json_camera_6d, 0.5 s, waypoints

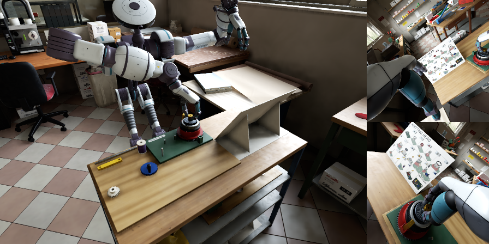R 37 -37 1117, 1 83 55, 88 25 -41, 17, tips 21 37 152, 34 74 155, 9 77 155. L 306 -465 1265, 0 83 56, -49 -49 72, 119, tips 21 14 152, 30 -130 154, 6 -130 154. Base. Camera 746, 0 -83 -56
{"right": {"position": [0.037, -0.037, 1.117], "rotation": [0.479, -0.490, 0.728, 0.878, 0.254, -0.406], "gripper": 0.017, "thumb": [0.021, 0.037, 0.152], "index": [0.034, 0.074, 0.155], "middle": [0.009, 0.077, 0.155]}, "left": {"position": [0.306, -0.465, 1.265], "rotation": [-0.871, 0.274, -0.407, -0.490, -0.489, 0.721], "gripper": 0.119, "thumb": [0.021, 0.014, 0.152], "index": [0.030, -0.130, 0.154], "middle": [0.006, -0.130, 0.154]}, "base": [0.000, 0.000, 0.000]}

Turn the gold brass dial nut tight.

{"right": {"position": [0.036, -0.037, 1.116], "rotation": [0.999, -0.034, 0.037, 0.049, 0.549, -0.835], "gripper": 0.003, "thumb": [0.022, 0.043, 0.151], "index": [0.033, 0.068, 0.153], "middle": [0.009, 0.071, 0.152]}, "left": {"position": [0.306, -0.465, 1.265], "rotation": [-0.872, 0.274, -0.407, -0.490, -0.489, 0.722], "gripper": 0.119, "thumb": [0.021, 0.014, 0.152], "index": [0.030, -0.130, 0.154], "middle": [0.006, -0.130, 0.154]}, "base": [0.000, 0.000, 0.000]}
